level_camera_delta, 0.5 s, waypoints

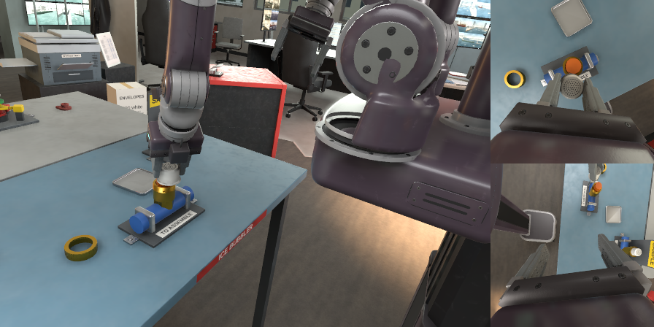R 134 124 840, -32 88 -35, -93 -23 27, 94. L -124 332 625, -20 89 42, 91 0 41, 42. Base. Camera 490, 5 44 90, 99 -11 0

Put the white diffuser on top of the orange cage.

R500500500 L482510537500500500496
